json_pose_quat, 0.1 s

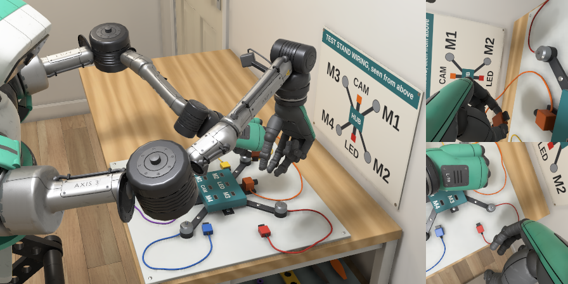R 582 -178 194, -52 -32 -79, 69 39 -61, 31, tips 15 24 124, 24 70 125, 6 70 125, -10 40 66, -21 39 60. L 634 15 93, 40 51 -76, -87 47 -14, 7, tips 15 -30 124, 15 -61 125, 7 -44 64, -10 -41 57, -21 -41 52. Base. Camera 211 -981 779, 26 82 -52, 95 -31 0
{"right": {"position": [0.582, -0.178, 0.194], "rotation": [0.153, -0.475, -0.820, 0.282], "gripper": 0.031, "thumb": [0.015, 0.024, 0.124], "index": [0.024, 0.070, 0.125], "middle": [0.006, 0.070, 0.125], "ring": [-0.010, 0.040, 0.066], "little": [-0.021, 0.039, 0.060]}, "left": {"position": [0.634, 0.015, 0.093], "rotation": [0.326, -0.502, 0.793, 0.117], "gripper": 0.007, "thumb": [0.015, -0.030, 0.124], "index": [0.015, -0.061, 0.125], "middle": [0.007, -0.044, 0.064], "ring": [-0.010, -0.041, 0.057], "little": [-0.021, -0.041, 0.052]}, "base": [0.000, 0.000, 0.000]}

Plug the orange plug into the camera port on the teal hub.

{"right": {"position": [0.582, -0.160, 0.190], "rotation": [0.152, -0.475, -0.820, 0.282], "index": [0.024, 0.070, 0.126], "ring": [-0.010, 0.041, 0.066]}, "left": {"position": [0.610, 0.014, 0.105], "rotation": [0.372, -0.442, 0.807, 0.126], "gripper": 0.000, "thumb": [0.017, -0.051, 0.117], "index": [0.019, -0.041, 0.117], "middle": [0.007, -0.045, 0.063], "little": [-0.021, -0.042, 0.051]}}
